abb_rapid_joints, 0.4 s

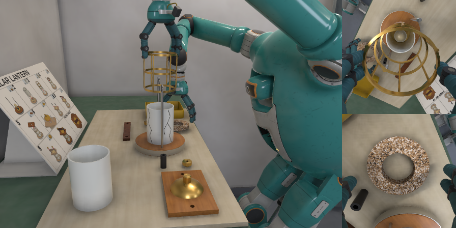R joints 118 69 -101 125 -87 68 108, 407 -164 64, 0 0 -100, -87 49 0, 120, tips 0 -69 146, 12 68 147, -12 67 147. L joints 144 41 -89 78 -56 94 97, 482 -5 327, 0 0 -100, 86 50 -1, 95, tips 0 59 146, 12 -53 147, -12 -52 147. Torso joints 409. Base. Camera 549 830 403, -11 -94 -31, -99 11 1
T_ROB_R: MoveAbsJ [118.5,68.7,-100.8,124.9,-87.1,67.6,108.1], vmax, fine, tool0;
T_ROB_R: g_MoveTo 119.6;
T_ROB_R: Set_thumb [0.0,-68.9,145.6];
T_ROB_R: Set_index [11.5,68.3,146.8];
T_ROB_R: Set_middle [-11.5,67.4,147.1];
T_ROB_L: MoveAbsJ [144.4,41.3,-89.0,78.4,-56.3,94.2,97.5], vmax, fine, tool0;
T_ROB_L: g_MoveTo 94.7;
T_ROB_L: Set_thumb [0.0,59.3,145.6];
T_ROB_L: Set_index [11.5,-52.5,146.9];
T_ROB_L: Set_middle [-11.5,-52.5,147.1];
Set_torso [409.2];
Set_base [0.0,0.0,0.0];

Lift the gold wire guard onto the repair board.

T_ROB_R: MoveAbsJ [127.0,67.2,-94.2,120.2,-74.4,76.3,105.3], vmax, fine, tool0;
T_ROB_R: Set_thumb [0.0,-69.4,145.7];
T_ROB_R: Set_index [11.5,68.2,146.9];
T_ROB_R: Set_middle [-11.5,67.4,147.2];
T_ROB_L: MoveAbsJ [145.6,37.8,-88.5,65.4,-56.6,100.6,90.2], vmax, fine, tool0;
T_ROB_L: g_MoveTo 79.8;
T_ROB_L: Set_thumb [0.0,39.5,146.3];
T_ROB_L: Set_index [11.5,-35.6,146.9];
T_ROB_L: Set_middle [-11.5,-38.6,147.1];
